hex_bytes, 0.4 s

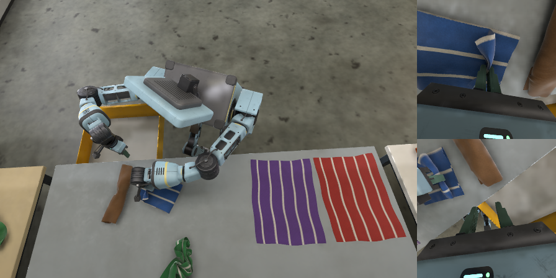R -484 1053 455, 9 99 -4, -90 10 42, 40. L -371 1175 313, -7 100 3, -91 -7 40, 5. Base. Camera 2000, -4 89 45, 100 5 0

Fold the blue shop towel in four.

800800800800800800A337FA82C8037C87F77FFD23800800800
